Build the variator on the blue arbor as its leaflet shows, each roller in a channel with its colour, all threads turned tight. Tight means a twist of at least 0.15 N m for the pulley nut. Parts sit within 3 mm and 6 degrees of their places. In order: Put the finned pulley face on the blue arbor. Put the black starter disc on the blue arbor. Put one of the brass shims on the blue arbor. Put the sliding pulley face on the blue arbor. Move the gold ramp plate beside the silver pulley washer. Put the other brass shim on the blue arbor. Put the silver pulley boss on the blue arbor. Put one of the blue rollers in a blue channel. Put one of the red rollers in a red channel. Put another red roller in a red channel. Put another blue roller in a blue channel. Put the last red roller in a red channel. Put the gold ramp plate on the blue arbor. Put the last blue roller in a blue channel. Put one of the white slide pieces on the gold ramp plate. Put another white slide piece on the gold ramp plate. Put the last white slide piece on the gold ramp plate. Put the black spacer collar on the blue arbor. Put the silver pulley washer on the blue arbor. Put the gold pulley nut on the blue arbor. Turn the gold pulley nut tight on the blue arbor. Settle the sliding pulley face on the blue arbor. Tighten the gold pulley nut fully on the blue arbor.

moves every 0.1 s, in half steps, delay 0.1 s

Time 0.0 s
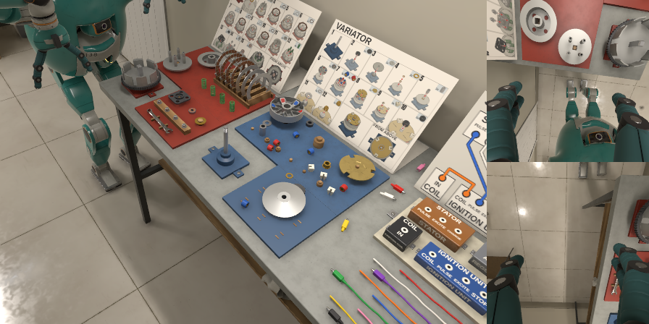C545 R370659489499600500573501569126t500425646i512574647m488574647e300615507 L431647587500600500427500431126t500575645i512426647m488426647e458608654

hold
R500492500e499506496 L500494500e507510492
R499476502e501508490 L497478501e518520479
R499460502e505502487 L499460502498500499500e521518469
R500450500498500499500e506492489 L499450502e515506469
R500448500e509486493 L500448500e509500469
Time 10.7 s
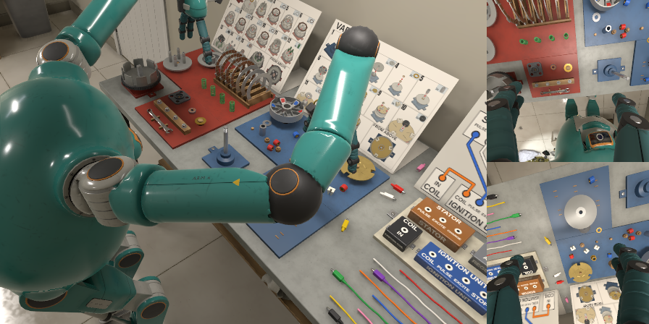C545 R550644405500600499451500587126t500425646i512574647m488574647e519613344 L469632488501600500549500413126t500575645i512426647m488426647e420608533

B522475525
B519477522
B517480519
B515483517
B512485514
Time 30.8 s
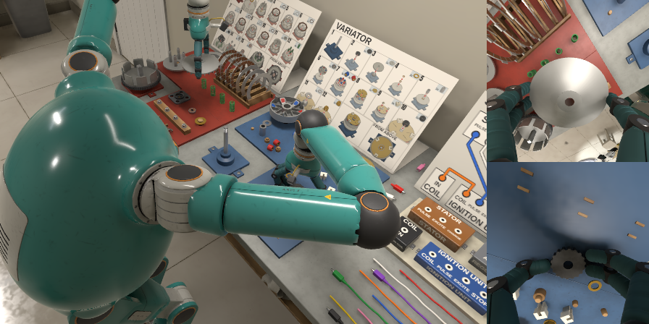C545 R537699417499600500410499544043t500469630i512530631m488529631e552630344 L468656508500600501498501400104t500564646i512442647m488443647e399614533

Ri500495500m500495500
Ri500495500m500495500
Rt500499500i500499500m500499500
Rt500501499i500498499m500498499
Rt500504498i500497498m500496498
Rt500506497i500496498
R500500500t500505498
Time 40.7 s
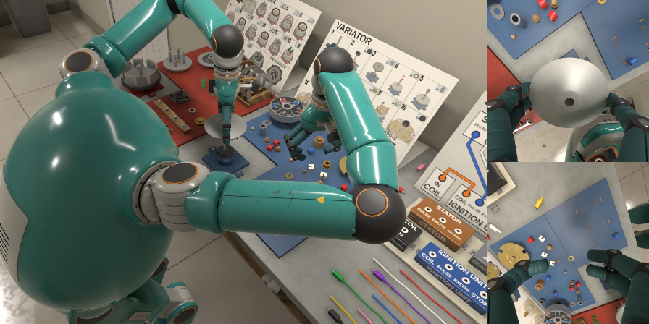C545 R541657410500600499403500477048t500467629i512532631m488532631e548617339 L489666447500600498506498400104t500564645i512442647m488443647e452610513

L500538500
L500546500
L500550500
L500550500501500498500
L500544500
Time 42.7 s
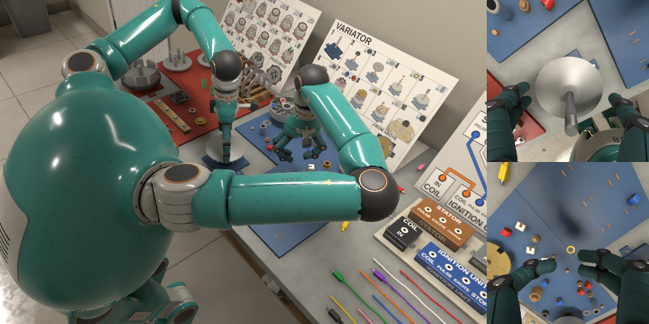C545 R535679427500600498400500497027t500477630i512520631m488520631e553626355 L489679447500600499506499400119t500570645i512434647m488435647e455617514

R492574518500520500500t500502499i500497499m500497499 L493396519
R495554513500518500500t500501500i500501500m500500499 L484406541t500498501
R497526508i500501500m500501500 L473438578502500501500
R499508502 L463476608t500499500e406502558
L458496621e392512560
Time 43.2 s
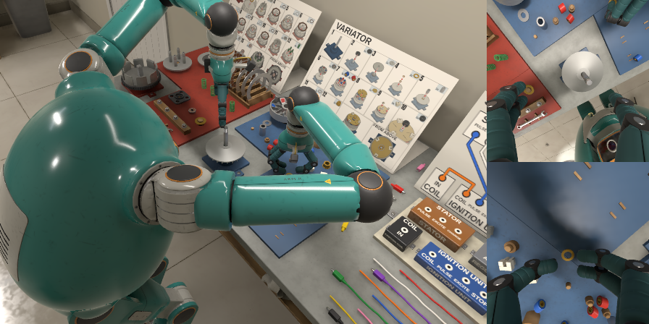C545 R534694431499600499401500511024t500478629i512520630m488520630e554634360 L485657460500600500506500400122t500570646i512431647m488431647e444607518

L458498621
L458496621
L458498621
L461498613
L465498602e416508509
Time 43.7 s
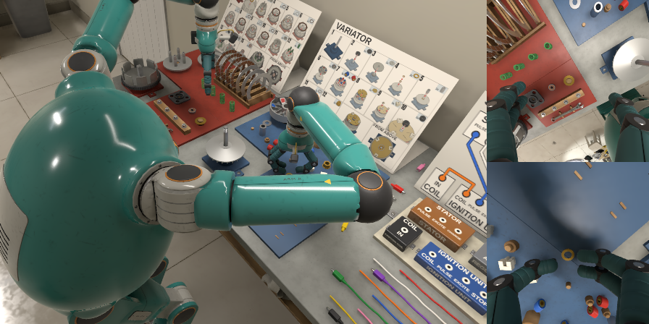C545 R534694431500600499401500511025t500478629i512520630m488520630e554634360 L473656493500600499506499400122t500570646i512431647m488431647e415612531

L473500579
R500500500 L482502553
L493502527502500501500
L499500510
hold
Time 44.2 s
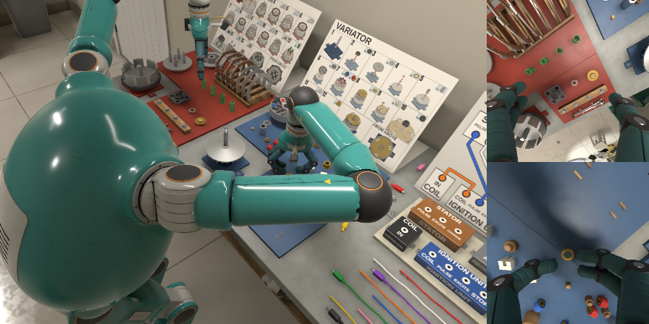C545 R534694431500600499401500511025t500478629i512520630m488520630e554634360 L468656508500600500506500400122t500570646i512431647m488431647e400614533

hold
R500508500
R500518500501502498500
R500522500
R498520499
R500516500
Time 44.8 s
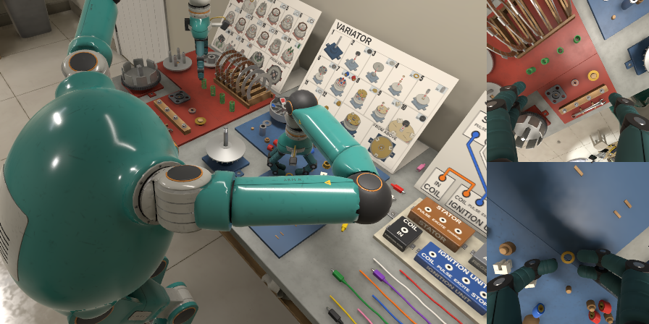C545 R534697431500600499401501512025t500478629i512520630m488520630e554635360 L468656508499600500506500400122t500570646i512431647m488431647e400614533

R500510500
R500504500
hold
hold
Rt500505500i500495500m500495500
R502500501
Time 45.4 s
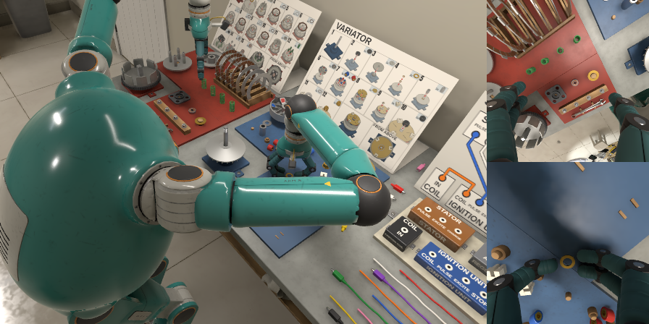C545 R534700431500600499401501512025t500478629i512520630m488520630e554636360 L468656508500600500506500400122t500570646i512431647m488431647e400614533

Rt500505500
Rt500503500i500495500m500495500
Rt500503500i500495500m500495500
Rt500503500i500495500m500495500
Rt500499500i500499500m500499500
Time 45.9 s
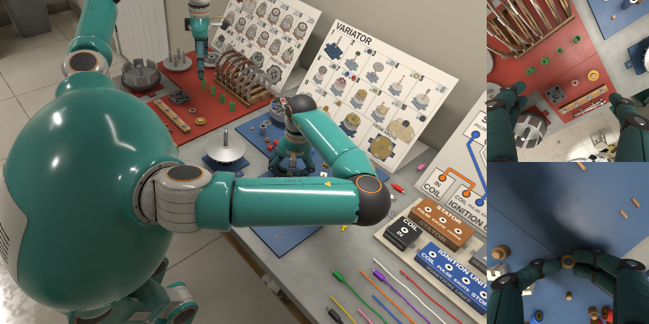C545 R534700431500600499401501512012t500484630i512513631m488513631e554636360 L468656508499600500506500400122t500570646i512431647m488431647e400614533

R500502500t500501498i500499499m500499499
Rt500503497i500498498m500498498
Rt500503498
R500502500t500504498i500497499m500497499
hold
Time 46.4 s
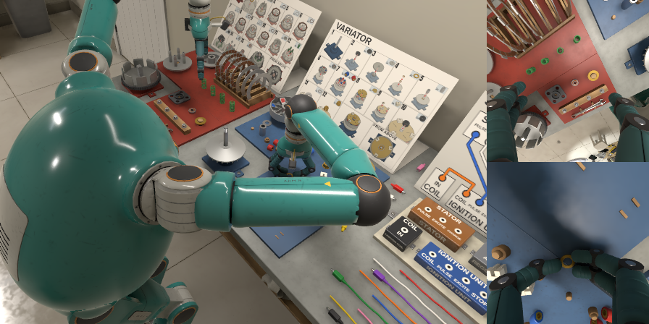C545 R534700431500600499401501512012t500484629i512513630m488513630e554636360 L468656508499600500506500400122t500570646i512431647m488431647e400614533

hold
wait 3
R500482500500498500500
R498460499500496500500
R490432503502490501500
R481412506500486500500
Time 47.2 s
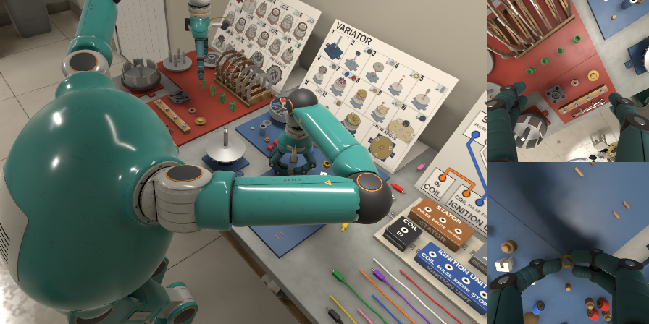C545 R534694431500600499400500509012t500484629i512513631m488513631e554635360 L468656508499600500506500400122t500570646i512431647m488431647e400614533

R467400510500486500500
R449402514500486500500
R427422521500484500500
R408446527497484501500e487460568
R396466532497486501500e483468581
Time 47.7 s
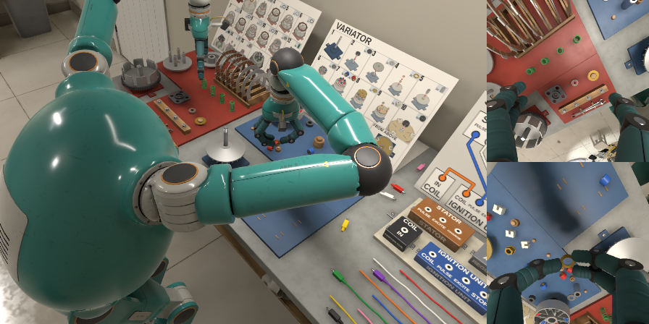C545 R520670435501600500400501495012t500484629i512513631m488513631e552624367 L468656508499600500506500400122t500570646i512431647m488431647e400614533

R392480532500486500500
R394488531500484500500
R405492529499484502500
R431500521499486502500
R457508513502486501500
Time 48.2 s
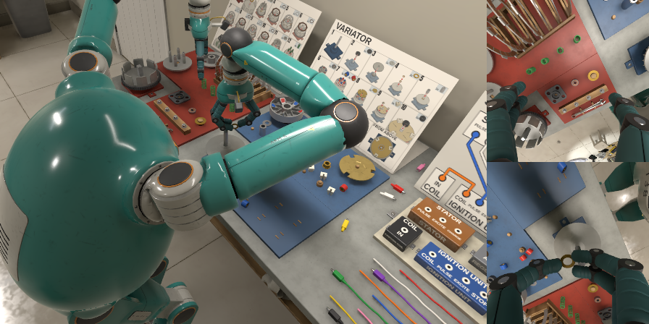C545 R493666444501600499402501481012t500484629i512513631m488513631e546617391 L468656508499600500506500400122t500570646i512431647m488431647e400614533

R481508506
hold
R500502500499500502500
hold
hold
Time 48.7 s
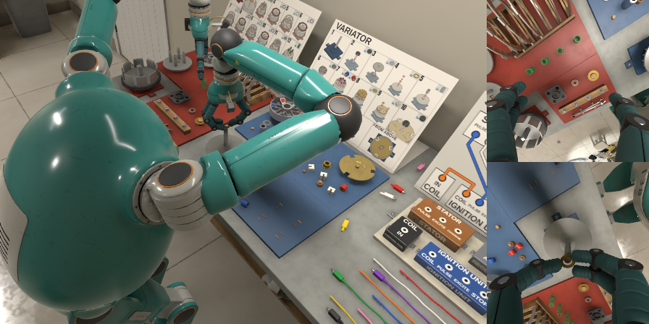C545 R489667445500600500403500476012t500484629i512513631m488513631e544618395 L468656508499600500506500400122t500570646i512431647m488431647e400614533

R499502502499500504500
R501504503498500506500
R501508503498500506500
R500508500
R500508500
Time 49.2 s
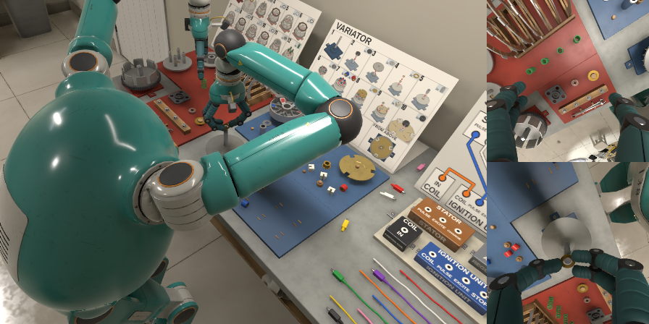C545 R489668445497600498403496476012t500484629i512513631m488513631e544619395 L468656508499600500506500400122t500570646i512431647m488431647e400614533

R500508500
hold
hold
hold
R500512500
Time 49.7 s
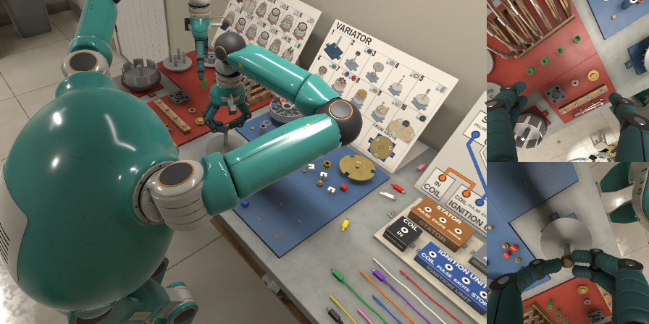C545 R489670445497600499403496476012t500484629i512513631m488513631e545620395 L468656508499600500506500400122t500570646i512431647m488431647e400614533

R500528500
R500542500
R500548500t500503499
R498546499
R498538499
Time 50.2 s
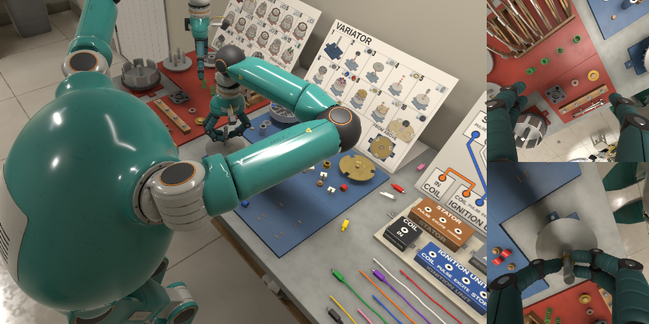C545 R489679445497600498403496476012t500484630i512512631m488513631e545625396 L468656508499600500506500400122t500570646i512431647m488431647e400614533

R500526500501502498500
R500518500
R500508500
hold
hold
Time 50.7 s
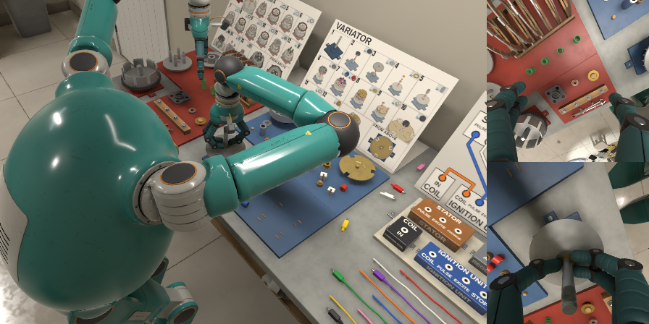C545 R489684445497600499403497477012t500483630i512512631m488512631e546629396 L468656508500600500506500400122t500570646i512431647m488431647e400614533

R500500500500498500500t500502499i500498499m500499499 L520500496t500498500i500502500m500501500
Rt500500499i500499500m500499500 L544500490t500493501i500505501m500505501
Rt500498500i500502500m500502500 L575502484t500497501i500502501m500502501
R502496501t500497500i500503500m500503500 L599504481t500501499i500499499m500499499
R500480500t500496500i500506500m500506500 L616506477i500498499m500498499
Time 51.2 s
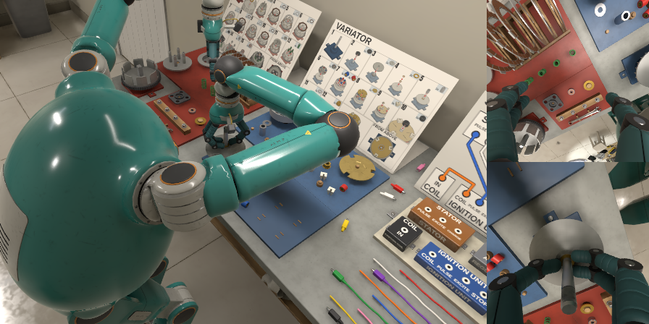C545 R489684445497600498403497476013t500482630i512513631m488513631e546629396 L480656506499600500506500400115t500566647i512434647m488434648e410614533

R500456500t500496500i500507500m500507500 L625508475
R501426498t500498500 L627508474e617500456
R503406497m500503500 L627510474e612498446
R517402487 L626520473
R539412473 L619538475
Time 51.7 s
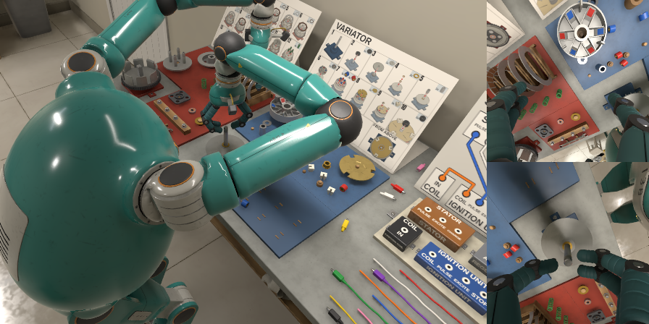C545 R490667445498600499403497476024t500479630i512520631m488520631e545620395 L513659499498600500506500400119t500569645i512432646m488432647e442615523

R571446455 L598562481503500497500
R593480439501500498500 L574576487
R604496432 L551570492
R604498430 L531552496
R602498432e508508384 L515526499
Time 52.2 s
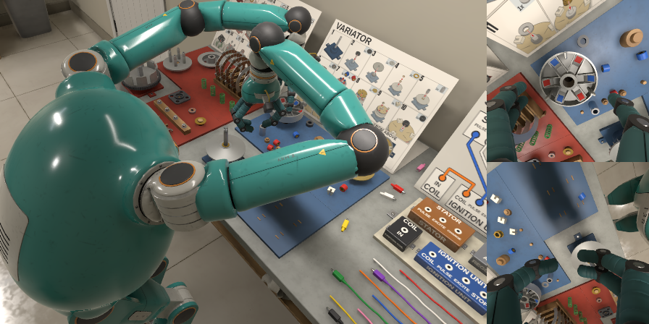C545 R512657430498600499403498476024t500479630i512520631m488520631e550617373 L534675495499600501506501400119t500569645i512432646m488432647e462624510

R601498433499500497500
R596498436 L501500498
R588500441
R570502456499502496500
R546502469
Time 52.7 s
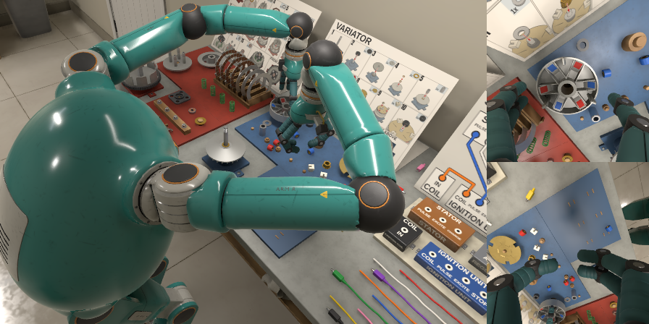C545 R537657413498600499403498477024t500479630i512520631m488520631e550620345 L535677495500600501506501400119t500569645i512432646m488432647e463625509

R522500484
R508500496
hold
hold
L499508502
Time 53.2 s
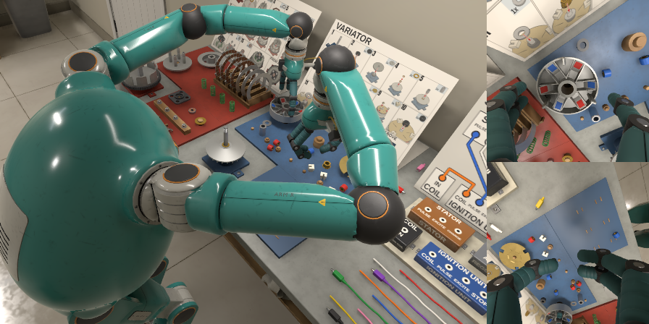C545 R541657410500600499403500477024t500479630i512520631m488520631e549620340 L535677495500600501506501400119t500569645i512432646m488432647e463625509

L501518503
L501524503497500501500
L499524502
L499524502
L500522500
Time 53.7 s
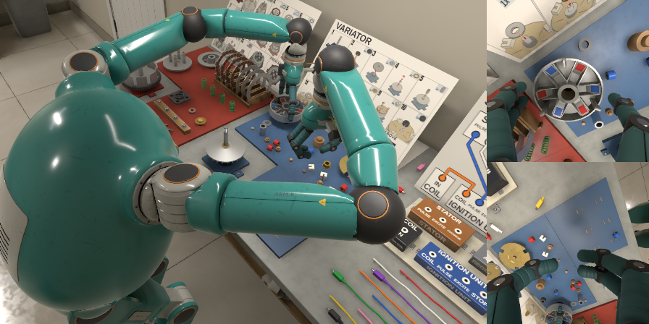C545 R541657410500600499403500477024t500479630i512520631m488520631e549620340 L535682496499600500506500400119t500569645i512432646m488432647e463628509

L501516498
L500512500
hold
hold
hold
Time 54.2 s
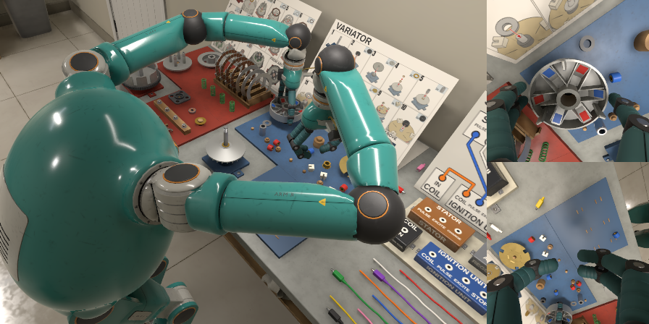C545 R541657410500600499403500477024t500479630i512520631m488520631e549620340 L535685496499600500506500400119t500568645i512432646m488432647e463630509

Lt500493500i500505500m500505500
hold
Li500505500m500505500
Li500505500m500504500
Lt500503500i500505500m500505500
Li500505500
Li500505500m500505500
Li500501500m500505500
Lt500499500i500501500m500501500
Lt500488502i500507501m500506501
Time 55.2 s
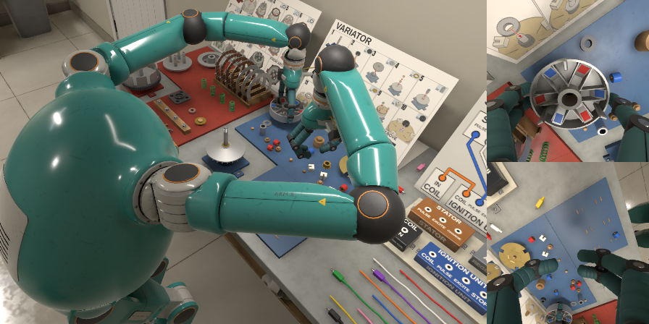C545 R541657410500600499403500477024t500479630i512520631m488520631e549620340 L535685496499600500506500400106t500566645i512442646m488443647e463630510

Lt500479502i500514501m500513501
Lt500473501i500520501m500519501
L500498500t500475501m500519501
L500496500t500474500i500522500m500521500
L500484500
L498466499
L489442502
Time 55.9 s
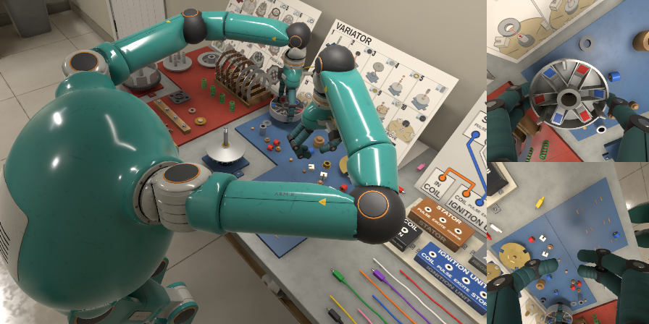C545 R541657410500600499403500477024t500479630i512520631m488520631e549620340 L535684496499600500506500400101t500561645i512443646m488444647e463629509

L470418507
L446404515
L423408522
L402430527
L386456530
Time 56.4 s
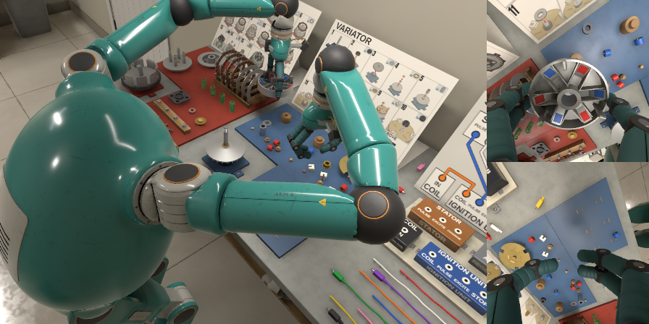C545 R541657410500600499403500477024t500479630i512520631m488520631e549620340 L522662499500600500506500400101t500561645i512444646m488444647e454619516

L376478533e389486559
L374488533e381490552
L374490533e377496542
L374492533e375496531
L378492534499500502500
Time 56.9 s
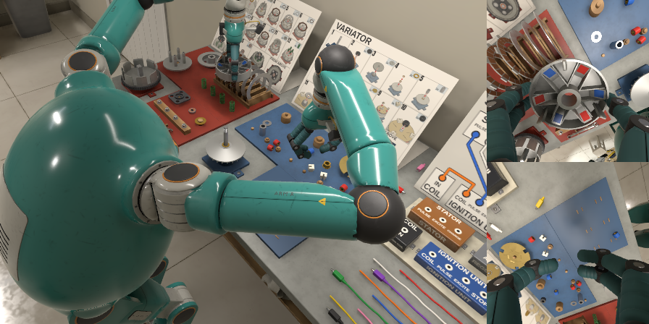C545 R541657410500600499403500477024t500479630i512520631m488520631e549620340 L489657508500600500506500400101t500561645i512444646m488444647e424615530

L386492530
L405494524
L430498518
L458500511
L484500505
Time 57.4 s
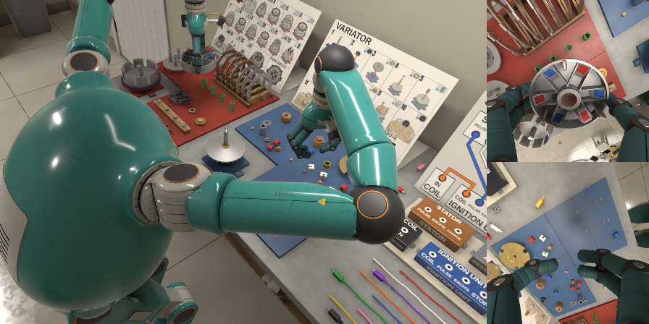C545 R541657410500600499403500477024t500479630i512520631m488520631e549620340 L464656515500600500506500400101t500561645i512444646m488444647e395615533

L497498501
hold
hold
R516504510t500493500i500508500m500508500
R535510523500502500500t500486503i500516505m500516505
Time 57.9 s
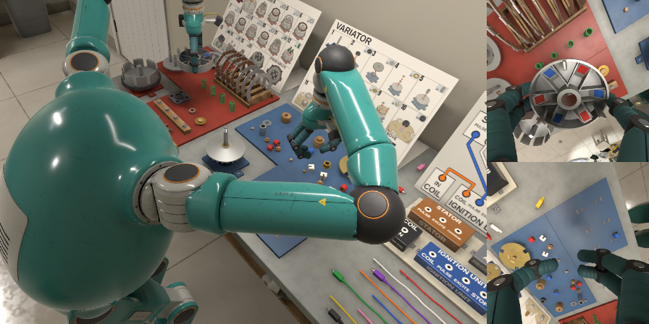C545 R542657410500600499403500477025t500479630i512520631m488520631e549620340 L463656515500600500506500400101t500561645i512444646m488444647e393615533

R555518536500504500500t500483510i500519514m500519514
R574526549t500474515i500521514m500522514
R586534557502504501500t500472512i500526510m500526510
R590542559t500476506i500518504m500518504
R589556556501504498500i500515501m500515501e510524558
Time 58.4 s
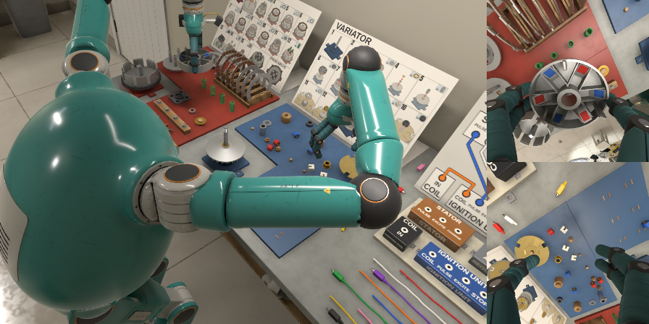C545 R560663422499600499402499480090t500445645i512552647m488552646e552625350 L463656515500600500506500400101t500561645i512444646m488444647e393615533

R581568553e506526555
R567576544501504498500
R553578535
R540566526501504496500
R528546518i500501500
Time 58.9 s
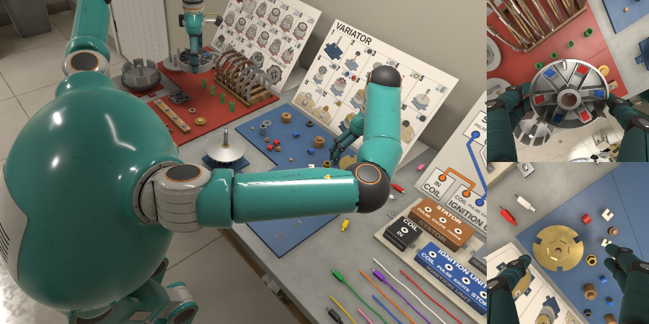C545 R578682434499600499402498483109t500436645i512562647m488562647e554633365 L463656515500600500506500400101t500561645i512444646m488444647e393615533

R514524509503502499500
hold
R500500500
hold
R500502500
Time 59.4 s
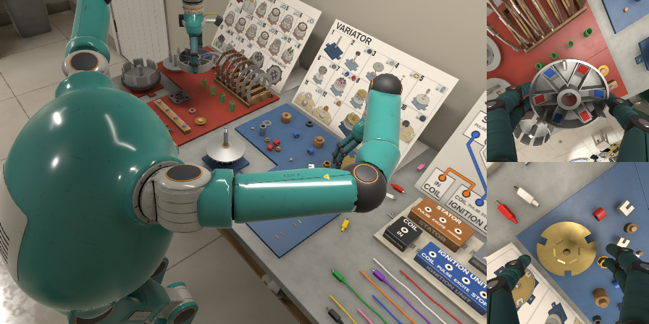C545 R581687436499600500401499484110t500436645i512563647m488563647e554636367 L463656515500600500506500400101t500561645i512444646m488444647e393615533

R500508500
R501516498498500499500
R501520498
R500520500
R500516500
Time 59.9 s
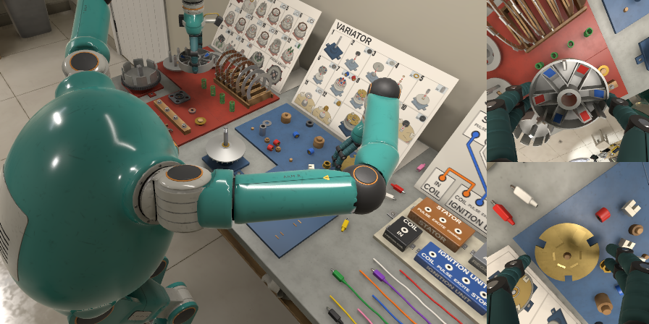C545 R581690436500600499401500484110t500436645i512563647m488563647e554637367 L463656515500600500506500400101t500561645i512444646m488444647e393615533

R500512500
hold
hold
hold
R501500498t500506500i500495500m500495500
hold
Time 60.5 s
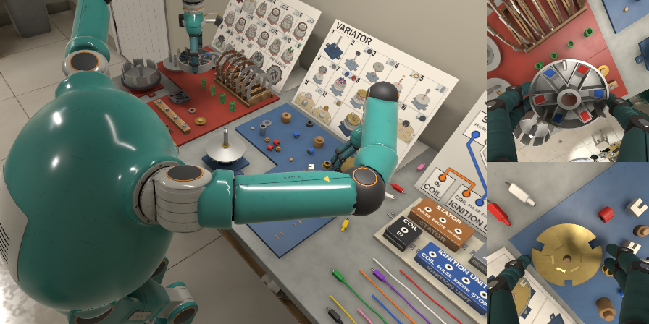C545 R581692436500600499401500484110t500436645i512563647m488562647e554638367 L463656515500600500506500400101t500561645i512444646m488444647e393615533

hold
Ri500495500m500495500
Ri500495500m500495500
Rt500497500i500495500m500495500
Ri500495500m500495500
Rt500501500i500499500m500499500
Rt500506501i500497501m500497501
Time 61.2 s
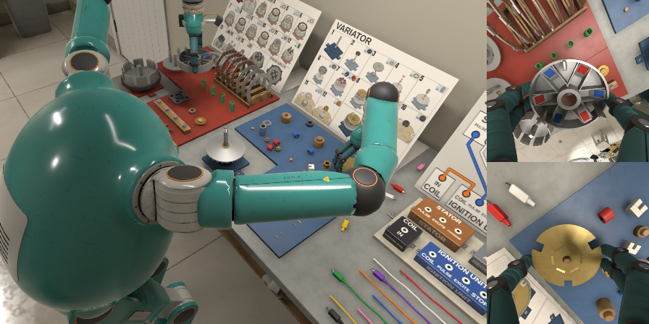C545 R581692436500600499401500484098t500439645i512554647m488554647e554638367 L463656515500600500506500400101t500561645i512444646m488444647e393615533

Rt500510501i500495501m500495501
R500498500500502500500m500494501
R500494500t500509501i500493500m500493500
R497484501500500500500m500492500
R496468505
R481464525500498500500m500493500
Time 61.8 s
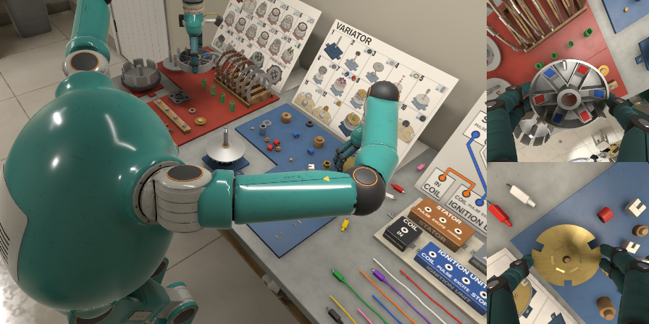C545 R581691436500600499401500485094t500441646i512553647m488553647e554638367 L463656515500600500506500400101t500561645i512444646m488444647e393615533

R454470558500496500500
R433482585500494500500
R422492598500494500500
R419498601500496500500
R416500602500496500500
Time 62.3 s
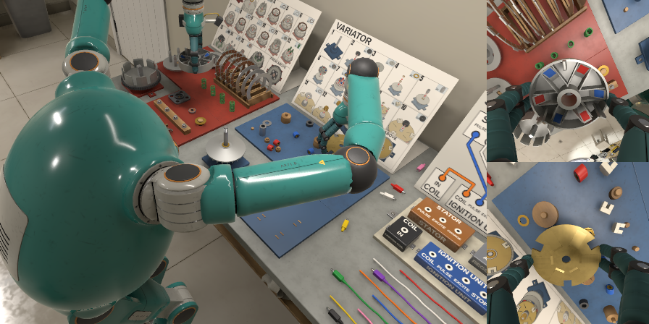C545 R568685452500600499402500481094t500441646i512552647m488552647e552636381 L463656515500600500506500400101t500561645i512444646m488444647e393615533

R416500602500496500500
R418500603503496499500
R421500600503494499500
R424502592500494500500
R438510576500496500500
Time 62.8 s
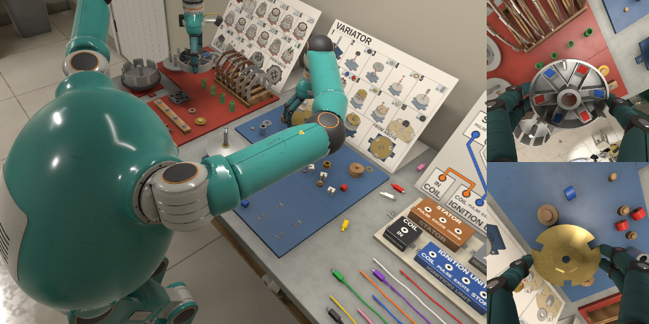C545 R547685480500600499403500477094t500441646i512552647m488552647e540635407 L463656515499600500506500400101t500561645i512444646m488444647e393615533

R456520553500496500500
R478518528502496501500
R492508510
hold
hold
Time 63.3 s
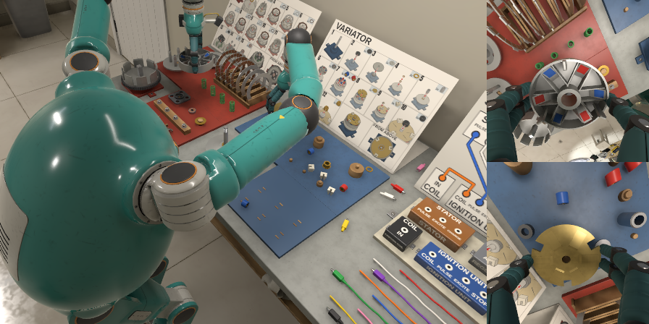C545 R537689493500600499404500474094t500441646i512552647m488552647e530636419 L463656515500600500506500400101t500561645i512444646m488444647e393615533

hold
R498500499501500498500
R496504499
R497508497501498498500
R497508497
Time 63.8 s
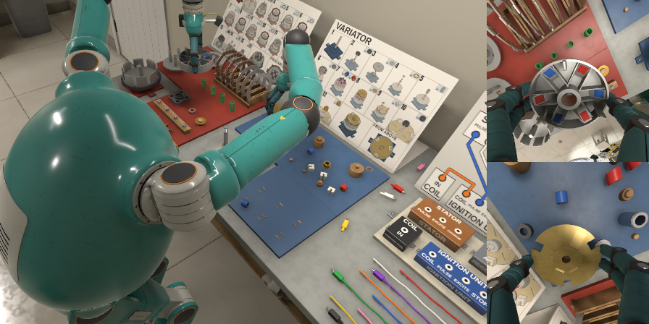C545 R536689493501600500404501473094t500441646i512552647m488552647e531637419 L463656515500600500506500400101t500561645i512444646m488444647e393615533

R499508497
R500510500
R500508500
hold
hold
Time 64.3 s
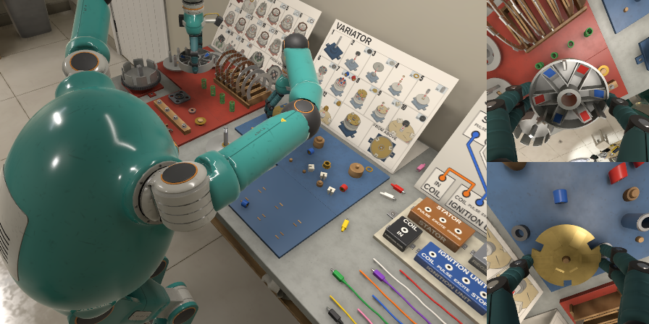C545 R536692492501600500404501473094t500441646i512552647m488552647e531638418 L463656515500600500506500400101t500561645i512444646m488444647e393615533

Rt500507500i500496500m500495500
Rt500502500i500499500m500498500
Rt500499500i500501500m500501500
R500494500t500498500i500502500m500502500
R500470500t500497500i500503500m500503500
R500448500t500496500i500504500m500504500
R500460500t500495500i500508500m500508500
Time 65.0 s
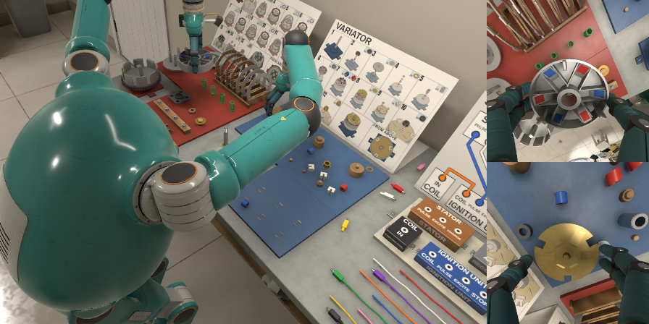C545 R536688493501600500404501473100t500438645i512555647m488555647e531637418 L463656515500600500506500400101t500561645i512444646m488444647e393615533

Rt500498500i500507500m500507500
hold
hold
R501480496500506500500t500509500i500497500m500496500
R508462490500512500500t500515500i500489500m500489500
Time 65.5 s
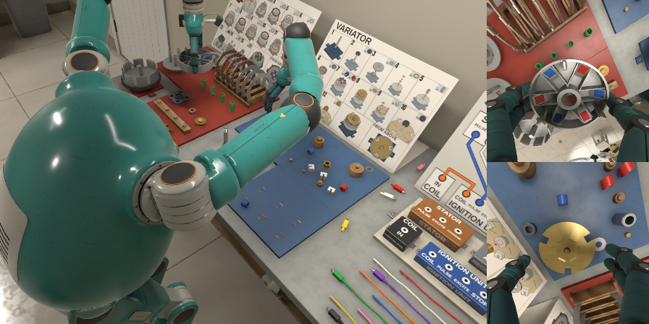C545 R536684493501600500404501473109t500436645i512562647m488562647e531634419 L463656515500600500506500400101t500561645i512444646m488444647e393615533

R534466469500524500500t500512500m500489500
R559482444500534500500t500507500i500489500m500489500
R580498426499538502500t500503500i500489498m500488497
R587506420499540502500t500503500i500489495m500488494
R589510419500540500500t500505500i500488490m500487488
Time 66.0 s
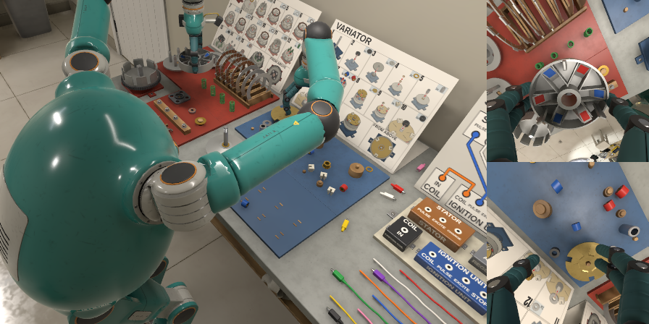C545 R550679480501600500400501500079t500450646i512546646m488545645e539631409 L463656515500600500506500400101t500561645i512444646m488444647e393615533

R588510418498540499500t500508496i500487485m500488486
R588514418497538501500t500509493i500489489m500489490
R588518418499538502500t500509490i500490493m500490495
R587526420500540500500t500512487i500490498m500490499
R584534423500540500500t500510490i500494499m500494499
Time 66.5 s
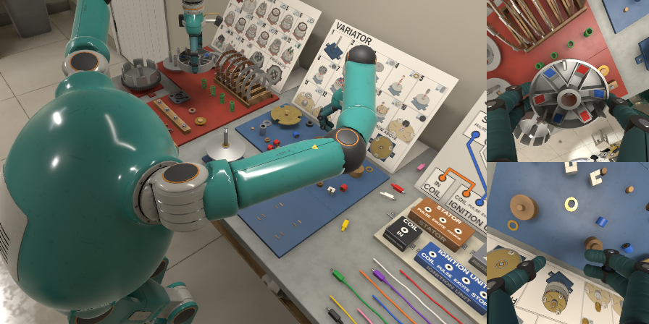C545 R573683457500600499407500536049t500462637i512528631m488527631e549634390 L463656515500600500506500400101t500561645i512444646m488444647e393615533

R577542429500538500500t500508494i500495500m500495500
R568544437500538500500t500505498i500496500
R551538450498540499500t500505500
R535526466498538499500t500505500
R519514483501522498500t500504500i500500499
